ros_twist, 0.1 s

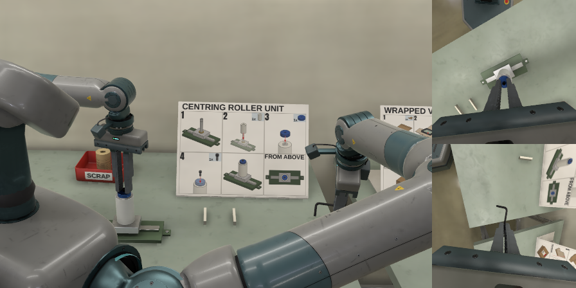R 706 -314 1000, 36 11 -93, 88 28 37, 4. L 533 211 970, 0 0 -100, -21 98 0, 16. Base. Camera -300 -517 1625, 79 43 -43, 49 -87 3

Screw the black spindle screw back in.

right_twist: {linear: {x: 0.000, y: 0.000, z: 0.000}, angular: {x: 0.00, y: 0.00, z: 0.00}}
right_gripper: {position: 0.000}
left_twist: {linear: {x: 0.006, y: -0.007, z: 0.004}, angular: {x: 0.00, y: 0.01, z: 2.12}}
left_gripper: {position: 0.016}
cmd_vel: {linear: {x: 0.000, y: 0.000}, angular: {z: 0.00}}
